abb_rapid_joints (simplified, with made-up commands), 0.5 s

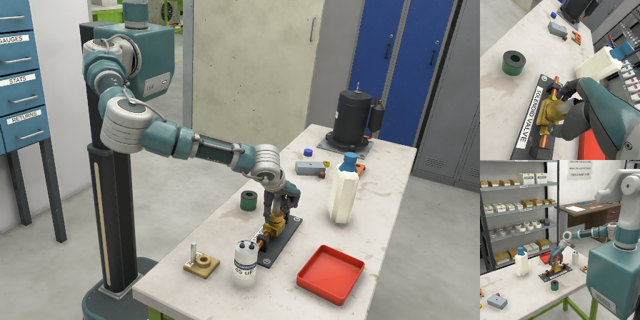R joints 78 42 -96 76 116 -49 -56, 592 -118 921, -1 -1 -100, 24 97 -1, 52, tips 15 13 124, 24 80 125, 6 80 125, -10 41 62, -22 40 57. Torso joints 765. Base. Camera 854 -996 1525, -36 82 -44, 90 43 7
MoveAbsJ [78.1,42.4,-96.4,76.4,115.6,-49.4,-55.7], v10, fine, tool0;
g_MoveTo 52.4;
Set_thumb [14.8,12.9,124.1];
Set_index [23.8,80.2,125.2];
Set_middle [6.4,80.4,125.1];
Set_ring [-9.9,40.7,62.1];
Set_little [-22.0,40.1,57.1];
Set_torso [765.2];
Set_base [0.0,0.0,0.0];

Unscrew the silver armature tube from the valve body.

MoveAbsJ [95.1,43.0,-123.8,91.4,90.2,-23.1,5.4], v300, fine, tool0;
g_MoveTo 52.5;
Set_thumb [15.1,13.5,124.1];
Set_index [23.3,80.7,125.2];
Set_middle [6.4,80.2,125.1];
Set_ring [-9.9,40.8,65.4];
Set_little [-20.9,39.8,59.1];
Set_torso [767.2];
